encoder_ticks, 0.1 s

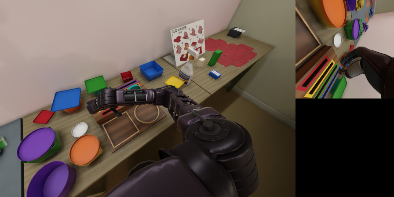R joints 47 31 -62 114 31 -68 -27, 509 -16 142, 62 -23 -75, 15 97 -17, 14, tips 13 26 105, 20 53 105, 6 53 105, -8 34 55, -18 33 50. Torso joints 695. Base. Head -36 53. Camera 111 -45 628, 48 -35 -80, -59 -81 0
2584,2405,1338,3347,2403,1279,1738,14,13,26,105,20,53,105,6,53,105,-8,34,55,-18,33,50,695,0,0,2048,1639,2653

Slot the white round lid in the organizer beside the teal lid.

2544,2341,1378,3284,2415,1308,1831,14,13,26,105,20,53,105,6,53,105,-8,34,55,-18,33,50,695,0,0,2048,1639,2653
